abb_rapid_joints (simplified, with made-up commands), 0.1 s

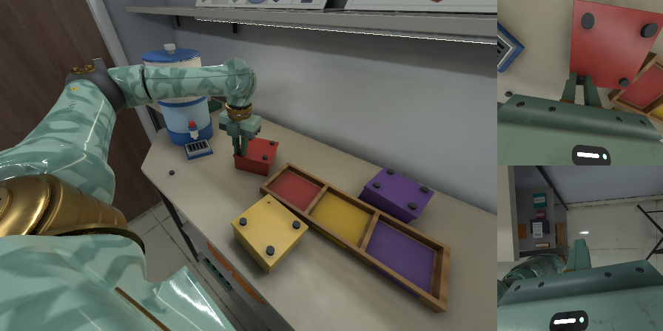R joints 121 130 -86 126 -112 99 -43, 293 -531 123, 50 9 -86, 16 -99 -1, 0. L joints 116 68 -102 107 130 -109 88, 480 367 72, 0 0 -100, 26 -97 0, 15. Torso joints 235. Base. Head 42 43. Camera 170 54 415, 55 49 -68, 67 -74 0
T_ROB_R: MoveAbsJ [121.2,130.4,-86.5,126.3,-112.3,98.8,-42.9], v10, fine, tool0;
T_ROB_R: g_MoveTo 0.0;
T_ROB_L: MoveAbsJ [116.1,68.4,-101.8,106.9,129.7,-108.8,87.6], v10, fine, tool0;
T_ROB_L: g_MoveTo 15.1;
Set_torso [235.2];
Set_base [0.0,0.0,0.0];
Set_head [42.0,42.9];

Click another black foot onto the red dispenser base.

T_ROB_R: MoveAbsJ [121.2,129.9,-86.3,126.3,-112.5,99.0,-42.5], v20, fine, tool0;
T_ROB_L: MoveAbsJ [114.2,68.3,-102.0,106.3,128.0,-106.6,86.2], v80, fine, tool0;
T_ROB_L: g_MoveTo 6.5;
Set_torso [234.2];
Set_head [41.9,42.9];
